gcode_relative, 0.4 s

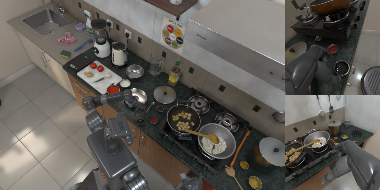R 299 -342 354, 40 58 -71, 82 -57 0, 72, tips 15 -12 123, 15 105 124, 6 44 75, -10 40 66, -22 39 60. L 387 242 80, -18 -29 -94, -86 51 1, 45, tips 15 -6 124, 15 -88 126, 6 -43 74, -10 -40 66, -22 -39 59. Base. Camera -150 -412 1499, 38 46 -80, 81 -58 5

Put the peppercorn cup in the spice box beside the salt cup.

T1 G91 G1 X0.0 Y0.0 Z0.0 A0.0 B0.0 C0.0 S72.1
T2 G91 G1 X-6.1 Y-10.4 Z-33.4 A-0.2 B0.1 C0.0 S47.2
